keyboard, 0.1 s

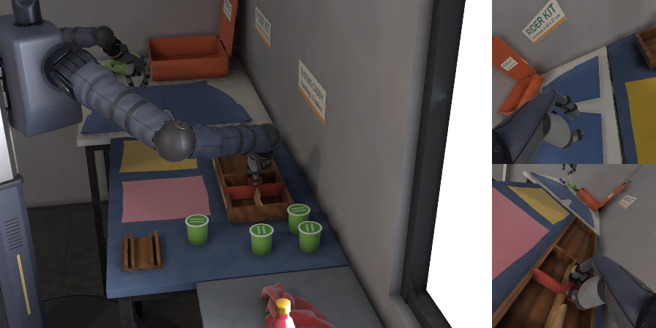R 16 884 1693, -1 100 8, -15 -8 99, 1, tips 15 37 124, 24 52 125, 6 53 125, -10 43 56, -22 42 51. L -394 788 2238, 0 100 0, -77 0 -64, 22, tips 15 -28 124, 24 -66 125, 7 -65 125, -10 -40 66, -22 -39 59. Base. Camera 960, 0 44 90, 100 1 0

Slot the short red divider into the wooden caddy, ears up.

R> f3 x1
